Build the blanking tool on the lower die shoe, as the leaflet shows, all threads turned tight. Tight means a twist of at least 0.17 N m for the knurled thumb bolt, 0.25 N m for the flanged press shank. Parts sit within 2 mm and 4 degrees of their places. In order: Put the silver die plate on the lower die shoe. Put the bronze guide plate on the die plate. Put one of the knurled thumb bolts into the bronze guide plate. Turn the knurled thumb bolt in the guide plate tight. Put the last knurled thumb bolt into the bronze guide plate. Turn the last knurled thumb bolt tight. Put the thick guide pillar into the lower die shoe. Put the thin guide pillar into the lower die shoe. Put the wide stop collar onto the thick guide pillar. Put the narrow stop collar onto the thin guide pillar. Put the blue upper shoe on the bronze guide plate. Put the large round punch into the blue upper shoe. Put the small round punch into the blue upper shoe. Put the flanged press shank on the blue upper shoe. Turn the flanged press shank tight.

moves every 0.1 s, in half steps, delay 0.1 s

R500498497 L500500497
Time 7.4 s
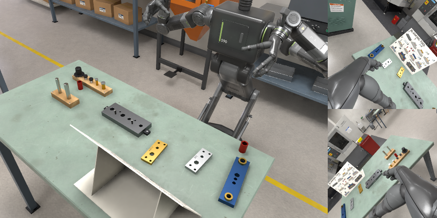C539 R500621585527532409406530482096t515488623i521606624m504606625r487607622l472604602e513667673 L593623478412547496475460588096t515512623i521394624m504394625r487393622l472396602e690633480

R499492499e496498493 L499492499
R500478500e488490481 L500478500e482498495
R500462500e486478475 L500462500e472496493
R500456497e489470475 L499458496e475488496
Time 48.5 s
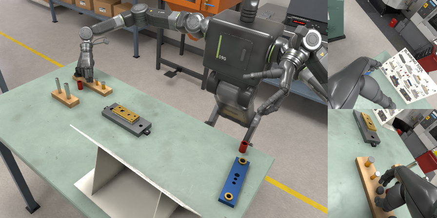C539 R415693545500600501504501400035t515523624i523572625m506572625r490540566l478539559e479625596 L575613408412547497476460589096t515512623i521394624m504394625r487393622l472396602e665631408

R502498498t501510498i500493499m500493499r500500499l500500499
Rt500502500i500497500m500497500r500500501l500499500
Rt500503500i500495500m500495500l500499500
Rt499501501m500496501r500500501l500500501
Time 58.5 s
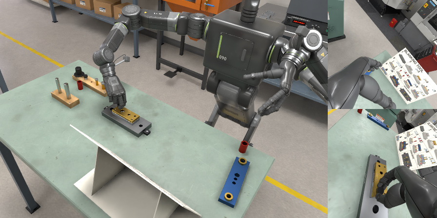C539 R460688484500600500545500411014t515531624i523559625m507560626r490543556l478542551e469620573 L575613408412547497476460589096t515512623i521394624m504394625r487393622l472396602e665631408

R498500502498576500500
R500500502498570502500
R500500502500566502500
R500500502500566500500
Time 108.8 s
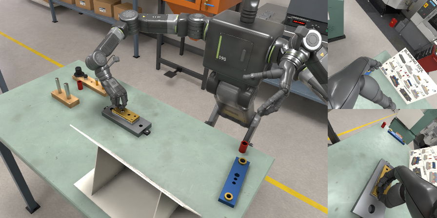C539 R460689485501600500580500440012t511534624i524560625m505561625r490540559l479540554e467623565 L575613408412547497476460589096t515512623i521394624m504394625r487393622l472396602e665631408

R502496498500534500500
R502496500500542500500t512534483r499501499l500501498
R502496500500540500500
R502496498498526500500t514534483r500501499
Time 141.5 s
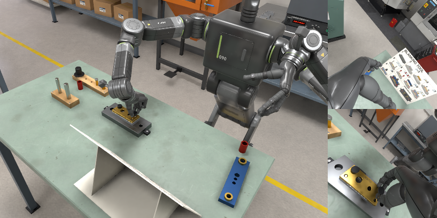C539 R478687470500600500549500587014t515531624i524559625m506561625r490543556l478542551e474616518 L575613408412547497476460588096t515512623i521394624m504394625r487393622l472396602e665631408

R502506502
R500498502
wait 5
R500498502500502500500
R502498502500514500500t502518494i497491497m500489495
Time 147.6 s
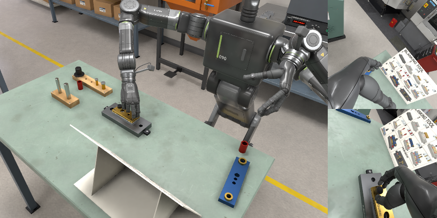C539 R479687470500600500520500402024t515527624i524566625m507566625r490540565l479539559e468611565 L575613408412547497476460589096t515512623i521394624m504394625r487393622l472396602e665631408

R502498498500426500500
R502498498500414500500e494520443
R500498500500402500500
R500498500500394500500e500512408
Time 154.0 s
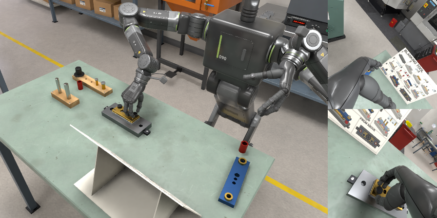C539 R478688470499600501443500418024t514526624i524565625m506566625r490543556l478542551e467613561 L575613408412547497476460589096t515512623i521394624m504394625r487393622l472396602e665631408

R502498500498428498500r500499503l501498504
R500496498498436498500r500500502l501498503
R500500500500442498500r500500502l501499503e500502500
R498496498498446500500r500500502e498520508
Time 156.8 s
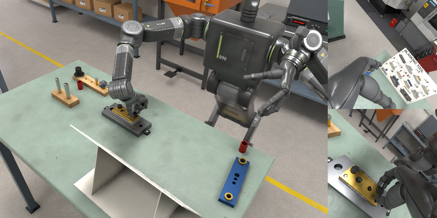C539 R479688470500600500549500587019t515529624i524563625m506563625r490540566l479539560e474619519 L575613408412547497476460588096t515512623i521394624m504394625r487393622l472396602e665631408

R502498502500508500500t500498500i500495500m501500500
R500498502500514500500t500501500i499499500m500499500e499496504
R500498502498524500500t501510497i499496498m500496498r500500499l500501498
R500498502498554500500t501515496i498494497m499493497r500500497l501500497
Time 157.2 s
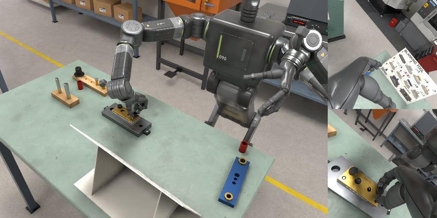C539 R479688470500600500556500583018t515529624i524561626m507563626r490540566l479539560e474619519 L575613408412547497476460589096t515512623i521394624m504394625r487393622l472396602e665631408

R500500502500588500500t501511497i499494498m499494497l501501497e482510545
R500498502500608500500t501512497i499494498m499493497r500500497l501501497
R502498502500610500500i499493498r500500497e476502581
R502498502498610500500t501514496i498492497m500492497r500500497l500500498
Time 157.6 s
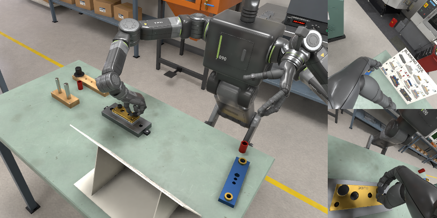C539 R479688470500600500595500532015t515532624i524560625m506562625r490540562l479540556e470620528 L575613408412547497476460589096t515512623i521394624m504394625r487393622l472396602e665631408

R500498502498612500500t502516495i498491497m500491497r500500497l500500498e482492598
R500498502498612500500t502517494m500491496r500500497l500500498
R500498500500610500500l500501498
R500498500498604500500r500501498l500501498e501484586
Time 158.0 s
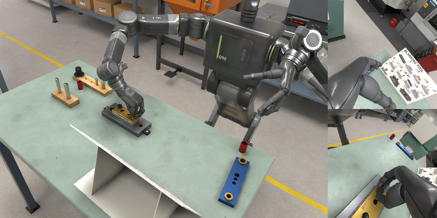C539 R479688470500600501589500454014t515532624i524560625m506562625r491540559l479540553e466619548 L575613408412547497476460589096t515512623i521394624m504394625r487393622l472396602e665631408

R498498500498596502500
R498498502500584502500e505466548 Le500500500
R498498502500570502500t500516495r499501499l500501499
R498498500500560502500
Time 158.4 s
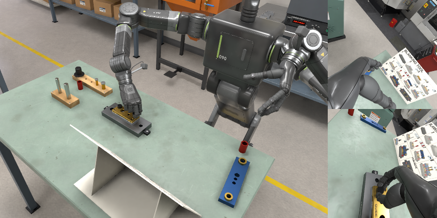C539 R479688470500600501541500409014t516533623i524560625m506562625r491541557l478541552e467614563 L575613408412547497476460589096t515512623i521394624m504394625r487393622l472396602e665631408

R498498502500556500500
R498498502500558500500t500514496m500492497r500501499e502496509
R498498502500558500500t500516494m500491496
R498498502500558502500r500502499
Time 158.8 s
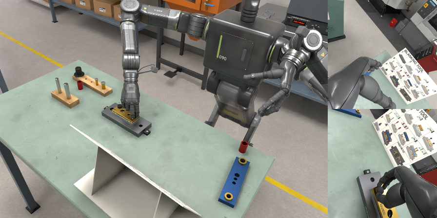C539 R479688470500600500500500400014t515532624i524560625m506562625r490542556l478542551e468610566 L575613408412547497476460589096t515512623i521394624m504394625r487393622l472396602e665631408

R498498502500560502500
R498498502500570500500
R498498502500584500500e493510457
R498498502500594500500
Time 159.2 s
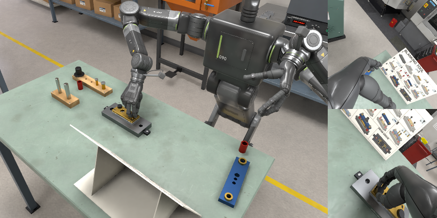C539 R479688470501600500454500411014t515532623i524560625m507562625r490543556l478542551e468613565 L575613408412547497476460589096t515512623i521394624m504394625r487393622l472396602e665631408

R498498502500604500500e496502411
R498498502502610500500
R498498502502612500500
R497498503502612500500e513510398
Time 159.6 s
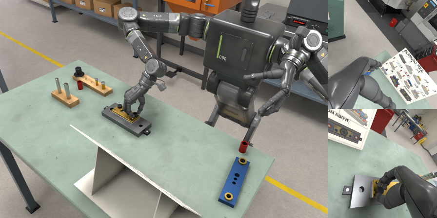C539 R479688470501600499406500467014t515532623i524560625m507561625r490543556l478542551e467615548 L575613408412547497476460588096t515512623i521394624m504394625r487393622l472396602e665631408

R497498503502612500500
R499498504502596500500
R499498504502554500500
hold
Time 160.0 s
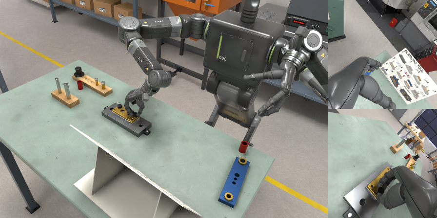C539 R479688470500600500407500538014t514531623i524559625m507561625r490543556l478542551e470618529 L575613407412547497476460588096t515512623i521394624m504394625r487393622l472396602e665631408

hold
hold
R501496506500494500500t501511497i499495498m499495498
R499494504500484500500t500502500i500499500m500499500
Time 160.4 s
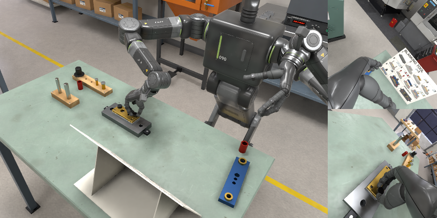C539 R479688470500600500408500540014t514531623i524559625m507561625r490543556l478542551e470619528 L575613408412547497476460588096t515512623i521394624m504394625r487393622l472396602e665631408

R499494504500462500500t500499500i500501500m500501500
R499496504500442500500t499499500i500501500m501502500e488480542
R501498504500418500500t499499500i500502500m500502500
R501498504500402500500t499499500i500502500m500502500
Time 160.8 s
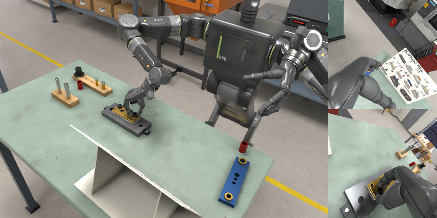C539 R479688470500600500401500516018t515528624i524560625m507562625r490543556l478542551e469617533 L575613408412547497476460588096t515512623i521394624m504394625r487393622l472396602e665631408

R501500504500394500500t500499499m500502500e488486598
R500498502498392500500
R502498500498390500500t500501500
R502498502498394500500t500501500i500501500e506494592 Le500498500
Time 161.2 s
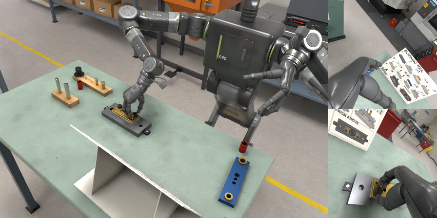C539 R478688470500600500422500438021t514528623i524562625m507565625r490543556l478542551e467614552 L575613408412547497476460589096t515512623i521394624m504394625r487393622l472396602e665631408

R502498502498406500500i500503500r500499502l500499501e509480561
R502498500498418500500
R502498500500426500500l500500501
R500498500498434498500m500501500r500500502l500500501
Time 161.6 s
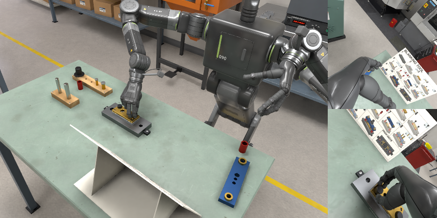C539 R479688470500600501476501403022t514529623i524565625m507565625r490542557l478541552e468611565 L575613408412547497476460589096t515512623i521394624m504394625r487393622l472396602e665631408

R500496500498442498500t500499501r500500503l500500501
R498496500498444500500l500500502e499510496
R500498500500444502500r500500503l501498503
R500500500500440500500t501500500i500501500l501499503
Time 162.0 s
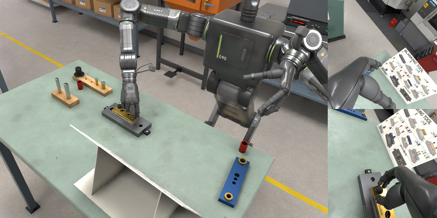C539 R478688470500600500519500402023t514528624i524565625m507566625r490542560l478541554e468610565 L575613408412547497476460589096t515512623i521394624m504394625r487393622l472396602e665631408

R502498500500434500500r500500502
R502498500498428500500r500500502l500500502
R502498500498414500500
R502498500500400500500r500500502l500500502e496520427
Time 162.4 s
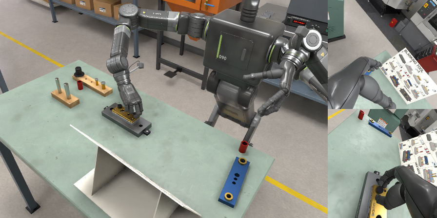C539 R478688470500600500564500423024t515528624i524566625m507566625r490542563l478540557e467615561 L575613408412547497476460589096t515512623i521394624m504394625r487393622l472396602e666631408

R502498498500394500500r500499501
R502498498500394500500r500499501e506506403
R502498500502392500500r500499501l501500501
R500498502502392502500
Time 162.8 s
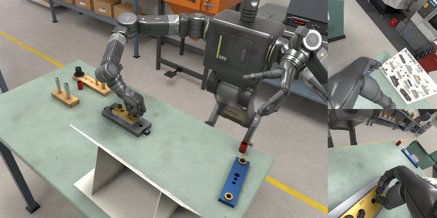C539 R479688470501600499599499488024t515528624i524566625m507566625r490541564l478540558e467619544 L575613408412547497476460588096t515512623i521394624m504394625r487393622l472396602e665631408

R500500502502392502500r500499501e523498409
R500500502502392502500r500499501l500499501
R500498502502392502500e526488430
R500500502502400502500
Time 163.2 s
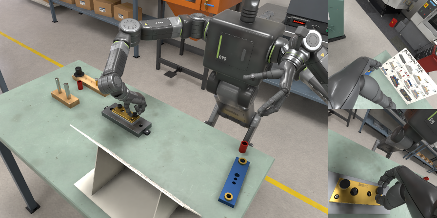C539 R479688470501600499578499562024t515528624i524566625m507566625r490540566l479539559e471619526 L575613408412547497476460588096t515512623i521394624m504394625r487393622l472396602e665631408

R498500502501436504500
hold
R497498503500496502500
hold
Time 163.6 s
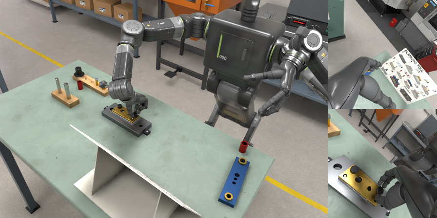C539 R479688470500600500550500587024t515528624i524566625m507566625r490540566l479539560e474618519 L575613408412547497476460588096t515512623i521394624m504394625r487393622l472396602e666631408

R500498502
Rt500502500i500498500m499498500
Rt500504500i500495500m499496500
Rt500504500m500496500
R502498502500504500500t500504500i500495500m500496500
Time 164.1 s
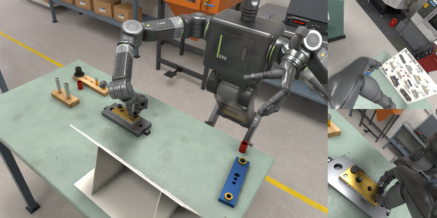C539 R479688470500600500549500587020t515529624i524564625m506564625r490540566l479539560e474618519 L575613408412547497476460588096t515512623i521394624m504394625r487393622l472396602e666631408

R502498502500508500500t500499500i500495500m500501500
R500498502500514500500t500501500i499499500m500499500
R500500502500526500500t501509498i499497499m500496499r500500499l500500499
R500500502500560500500t501516495i498495497m500493497r500500497l501500497e489502528
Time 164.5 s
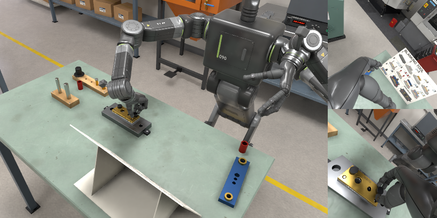C539 R479688470500600500554500584018t515529625i524561626m506563625r490540566l479539560e474618519 L575613408412547497476460589096t515512623i521394624m504394625r487393622l472396602e666631408

R500498502498592500500t501513496i499495498m500495498
R502498502498606500500t501514496i499494498m500494498r500500497l501501497e475502572
R501498504500610500500t501512496m499493497r500500497l501501497
R502498502500612500500t502513496i499493498
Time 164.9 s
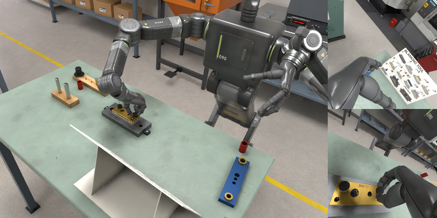C539 R479688470500600500587500549015t515532624i524561625m507562625r490540563l479539557e470619528 L575613408412547497476460588096t515512623i521394624m504394625r487393622l472396602e666631408

R502498502498612500500t502516495i498492498m499492497r500500497l500500498e483494603
R500498502498610500500t503518494i498492497r500500497l500500498
R500498502498610500500i498491497m500491497l500500498
R500498500498604500500m500491496r500501498l500501498e501480586
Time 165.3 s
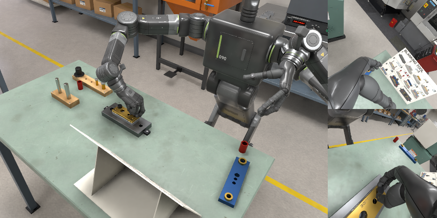C539 R479688470500600500592500461014t515532624i524561625m506562625r490540559l479540554e466619549 L575613408412547497476460589096t515512623i521394624m504394625r487393622l472396602e665631408

R500498500500594500500
R500498500500580502500e507466543
R500498500500570502500t502518494r499501499l500501499
R498498502498560500500
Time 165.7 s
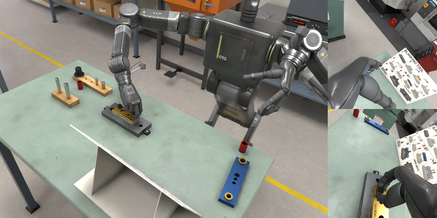C539 R479688470500600501552501414014t515533624i524561625m506561625r491541558l479541552e467614563 L575613408412547497476460589096t515512623i521394624m504394625r487393622l472396602e665631408

R500498502500556500500
R500498502500556500500t501516495i498491497m500492497r500501499e503494507
R500498500500556500500t501517494m500491496
R498498502500556500500i498490497r500502499
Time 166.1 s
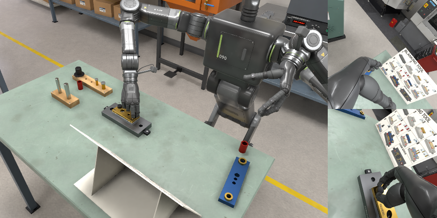C539 R479688470500600500511500401014t515533624i524561625m506562625r490542557l478542551e468609566 L575613408412547497476460589096t515512623i521394624m504394625r487393622l472396602e666631408

R498498502500558500500
R498498502500568500500
R498498500500582500500
R498498500500594500500e492508437
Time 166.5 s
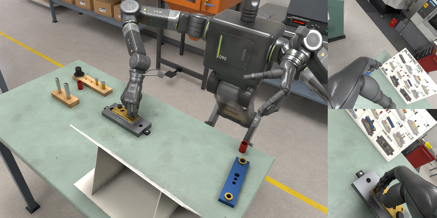C539 R479688470500600500463500407014t515533624i524561625m506562625r490543556l478542551e468613565 L575613408412547497476460589096t515512623i521394624m504394625r487393622l472396602e665631408

R498498502500602500500
R498498502500610500500e501500394
R498498502502612500500
R498498502502612500500
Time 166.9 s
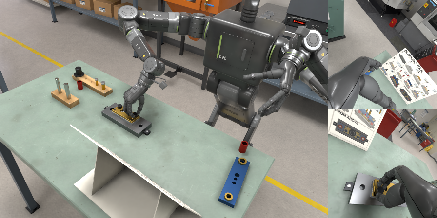C539 R479688470501600499416500447014t515532624i524561625m506561625r490543556l478542551e467614548 L575613408412547497476460589096t515512623i521394624m504394625r487393622l472396602e665631408

R497498503502612500500e517514407
R499498504502600500500
R499496504502558500500
hold
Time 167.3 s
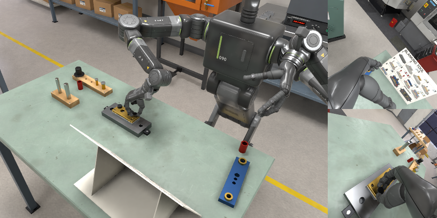C539 R479688470500600499405500532014t515532624i524560625m506561625r490543556l478542551e470617529 L575613408412547497476460588096t515512623i521394624m504394625r487393622l472396602e665631408

hold
hold
R499496504500494500500t501513496i499495498m500495498
R499494504500484500500t500503499i500499499m500499499
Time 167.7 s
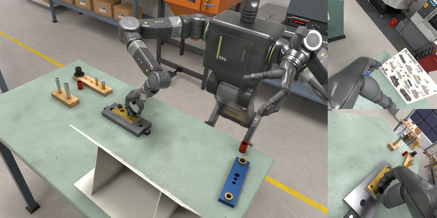C539 R479688470500600500408500540014t515532624i524560625m506561625r490543556l478542551e470618528 L575613408412547497476460588096t515512623i521394624m504394625r487393622l472396602e665631408

R499494504500462500500t500499500i500501500m500501500
R499496504500442500500t499499500i500501500m500501500
R499496504500420500500t499499500i500502500m500502500e485480564
R499498504500402500500t499498500i500502500m500503500
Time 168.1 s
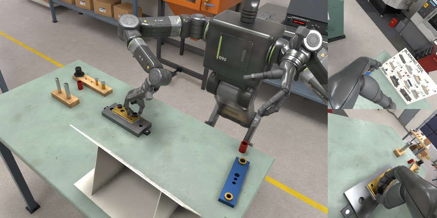C539 R479688470500600500401500516018t515529624i524561625m506562625r490543556l478542551e469617532 L575613408412547497476460588096t515512623i521394624m504394625r487393622l472396602e665631408

R502498502500394500500i500503500
R502500502500392500500t500498499i500502500e491494605
R502500502498392500500t500500499i500503500m500501500r500499502l500499501
R502498502498394500500t501500500r500498506l500498505e506490590
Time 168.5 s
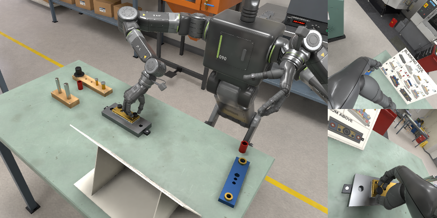C539 R479688470500600501411500454022t514527624i524564625m506565625r490543556l478542551e467614551 L575613408412547497476460589096t515512623i521394624m504394625r487393622l472396602e665631408

R502498502498406500500m500501500r500499504l500499504
R500498500498420498500r500498506l500499503e506476536 Le502496500
R500500500500428498500r500499505l501498503 Le497506497
R500496498498436500500l501499503
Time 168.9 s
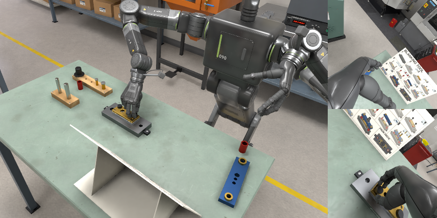C539 R479688471499600501464500407024t515527624i524566625m506566625r490542561l478540555e468611565 L575613408412547497476460589096t515512623i521394624m504394625r487393622l472396602e666630408

R500496498498444500500e501492504
R498498500498446500500r500500501l500500502e498518500
R498498500500444500500e496534499
R500500502500440500500l500500501
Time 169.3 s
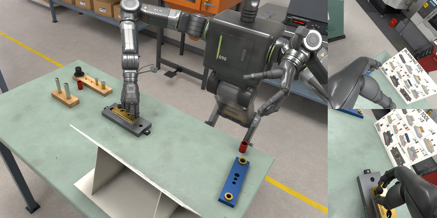C539 R479688470500600500513500401024t515527624i524566625m506566625r490541565l479539558e468610565 L575613408412547497476460589096t515512623i521394624m504394625r487393622l472396602e665631408

R502500502500434500500
R502496500498430500500
R502498500500416500500
R502498500500402500500e495518423
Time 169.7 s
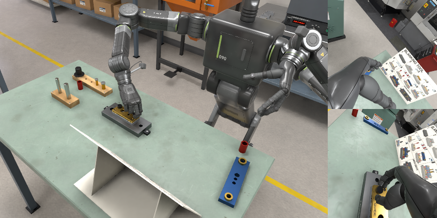C539 R478688470500600500556500417024t515527624i524566625m506566625r490540566l478539559e467616562 L575613408412547497476460589096t515512623i521394624m504394625r487393622l472396602e665631408

R502498498500394500500
R502498498500392500500
R502498500500392500500e511506398
R500500500502392500500
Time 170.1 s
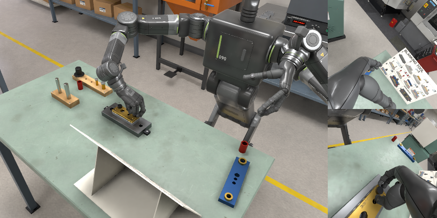C539 R479688470500600499597500477024t515527624i524566625m506566625r490540566l478539559e467620545 L575613408412547497476460589096t515512623i521394624m504394625r487393622l472396602e665631408

R500498502502392502500
R500500502502392502500e525492415
R500500502501392504500
R500500502501396504500
